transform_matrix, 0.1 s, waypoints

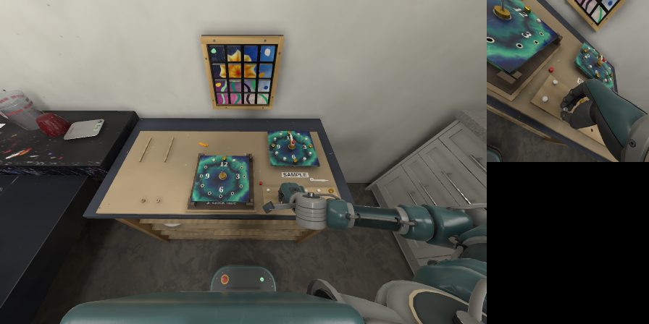R 368 -156 845, 0 0 -100, 100 0 0, 3, tips 15 37 124, 24 54 125, 6 56 125, -10 40 60, -21 40 54. Base. Head 0 54. Camera 125 -4 1441, 59 0 -81, 0 -100 0
matrix: -0.001 1.000 -0.004 0.368 1.000 0.001 0.003 -0.156 0.003 -0.004 -1.000 0.845; gripper: 0.003; thumb: 0.015 0.037 0.124; index: 0.024 0.054 0.125; middle: 0.006 0.056 0.125; ring: -0.010 0.040 0.060; little: -0.021 0.040 0.054
base: 0.000 0.000 0.000
head: 0.002 0.942

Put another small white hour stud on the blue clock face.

matrix: -0.001 1.000 0.002 0.371 1.000 0.001 0.000 -0.154 0.000 0.002 -1.000 0.851; gripper: 0.000; thumb: 0.015 0.048 0.121; index: 0.022 0.049 0.123; middle: 0.006 0.049 0.122; ring: -0.010 0.040 0.058; little: -0.021 0.040 0.053
head: 0.001 0.941
